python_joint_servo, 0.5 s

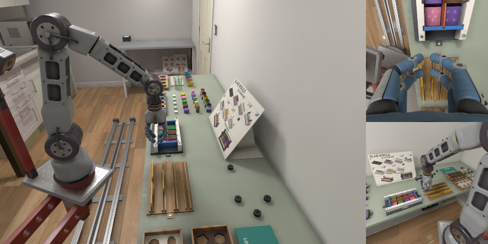R joints 56 4 127 0 49 7, 527 -315 129, 0 1 -100, 44 -90 0, 12, tips 19 -14 147, 18 14 147, -18 14 146, -18 -14 146. Torso joints 296. Base. Camera -228 -739 708, 80 32 -50, 36 -93 -1
arm.servo_j([0.979, 0.073, 2.214, 0.008, 0.857, 0.127])
arm.gripper.move(0.012)
arm.move_thumb(0.019, -0.014, 0.147)
arm.move_index(0.018, 0.014, 0.147)
arm.move_middle(-0.018, 0.014, 0.146)
arm.move_ring(-0.018, -0.014, 0.146)
torso.move(0.296)
base.move(0.000, 0.000, 0.000)

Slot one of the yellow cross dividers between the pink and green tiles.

arm.servo_j([1.253, 0.085, 2.339, -0.004, 0.722, -0.139])
